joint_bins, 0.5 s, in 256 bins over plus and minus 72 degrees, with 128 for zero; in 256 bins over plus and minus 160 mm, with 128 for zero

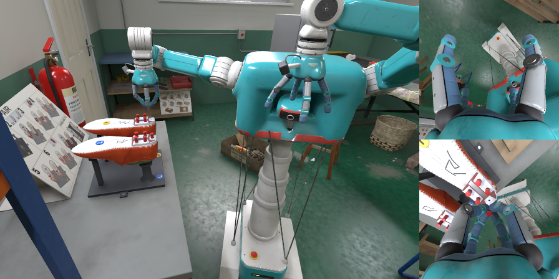R joints -53 83 78 124 -74 110 83, 196 -528 234, 0 -2 -100, -41 91 -1, 5, tips 0 -9 122, 9 0 123, 0 9 123, -9 0 122. L joints 121 23 -70 82 -62 97 -2, 351 -55 326, 0 0 -100, 0 -100 0, 126, tips 0 73 123, 73 0 123, 0 -73 123, -73 0 123. Torso joints 411. Base. Camera 911 -198 535, -85 -12 -51, -16 99 2

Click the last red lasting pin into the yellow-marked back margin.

128 127 123 132 125 123 131 0 128 125 130 133 128 132 129 132 132 123 128 133 128 128 128 128 128 128 128 255 128 128 128 128 128 128 128 128 128 128 128 128 128 128 128 128
